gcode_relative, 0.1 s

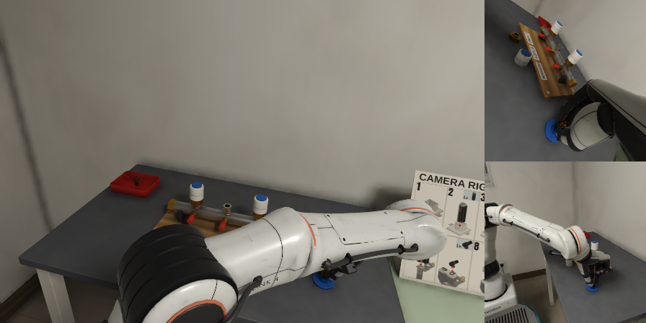R 512 -427 43, 15 -6 -99, 87 49 10, 12, tips 22 49 177, 34 82 178, 9 81 178, -14 57 94, -30 55 84. Base. Camera -55 -201 595, 90 0 -44, 4 -100 8

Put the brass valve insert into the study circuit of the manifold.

G91 G1 X0.0 Y0.0 Z0.0 A0.0 B0.0 C0.0 S10.2
M100 (thumb) 0.0 1.4 -0.4
M100 (index) 0.2 1.0 -0.3
M100 (middle) 0.0 1.3 -0.4
